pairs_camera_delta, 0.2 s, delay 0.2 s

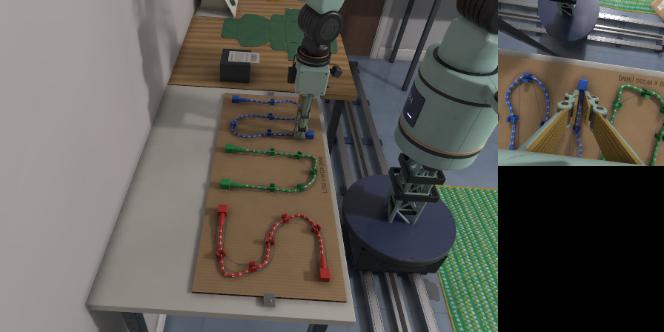R 158 -113 1173, -5 72 70, -5 69 -72, 11. Camera 757, 4 -72 -70

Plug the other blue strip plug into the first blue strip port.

position x=+0 y=+1 z=+0 rotation rx=+0.1 ry=+0.2 rz=-0.1 grip=+15
